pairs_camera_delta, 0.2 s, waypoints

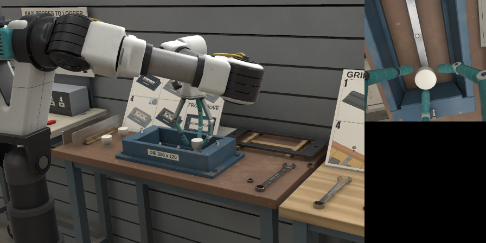R 46 61 1610, 7 95 30, 97 -13 20, 49, tips 0 -31 199, 28 15 199, -26 16 199. Base. Camera 1467, -6 -95 -30

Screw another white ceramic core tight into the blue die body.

position x=-12 y=-28 z=-9 rotation rx=-0.7 ry=-8.5 rz=-2.8 grip=-1 thumb thumb_x=+0 thumb_y=+0 thumb_z=+0 index index_x=+0 index_y=+1 index_z=+0 middle middle_x=+0 middle_y=-1 middle_z=+0 | base forward=+0 left=+0 turn_left=+0.0
